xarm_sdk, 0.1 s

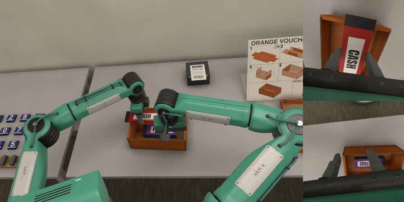R 445 -242 210, 0 0 -100, 9 100 0, 60. L 624 -131 142, -1 -1 -100, 97 -22 -1, 55. Base. Camera -92 -223 1070, 65 3 -76, -11 -98 -14
right.set_servo_cartesian([444.8, -242.1, 209.5, 179.8, -0.3, 175.1])
right.set_gripper_position(464)
left.set_servo_cartesian([624.3, -131.4, 141.6, -179.7, 0.4, 77.2])
left.set_gripper_position(427)
base.move(0.0, 0.0, 0.0)

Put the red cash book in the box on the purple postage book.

right.set_servo_cartesian([444.7, -241.6, 209.7, 179.8, -0.3, 175.1])
left.set_servo_cartesian([613.2, -176.5, 120.5, -179.7, 0.4, 77.2])
left.set_gripper_position(380)
